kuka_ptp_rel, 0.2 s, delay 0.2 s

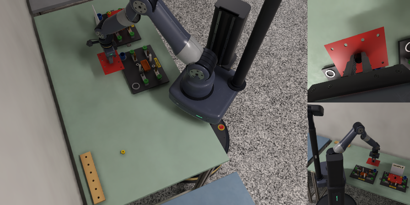R joints 80 50 84 0 46 -47, 142 -477 920, 1 0 -100, -55 -84 0, 17. Torso joints 585. Base. Camera 800 259 2134, -41 -28 -87, -56 83 -1

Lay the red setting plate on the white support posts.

PTP_REL {A1 3.21, A2 -5.91, A3 7.63, A4 -0.36, A5 -2.25, A6 -2.99}
GRIP(9.1)
